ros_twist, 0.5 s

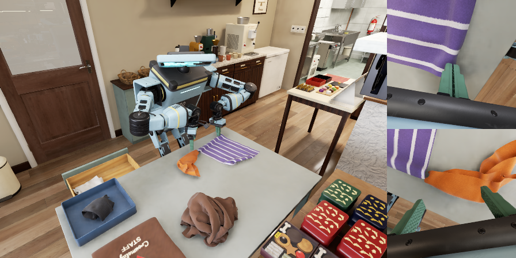R 353 -167 919, -1 1 -100, 64 -77 -1, 102. L 308 138 824, 17 1 -99, -98 -5 -17, 1. Base. Camera 1114 -904 1649, -61 60 -51, 70 72 0

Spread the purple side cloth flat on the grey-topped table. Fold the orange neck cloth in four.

right_twist: {linear: {x: 0.004, y: -0.064, z: 0.042}, angular: {x: -0.01, y: 0.01, z: -0.68}}
right_gripper: {position: 0.106}
left_twist: {linear: {x: 0.000, y: 0.000, z: 0.000}, angular: {x: 0.00, y: 0.00, z: 0.00}}
left_gripper: {position: 0.002}
cmd_vel: {linear: {x: 0.000, y: 0.000}, angular: {z: 0.000}}
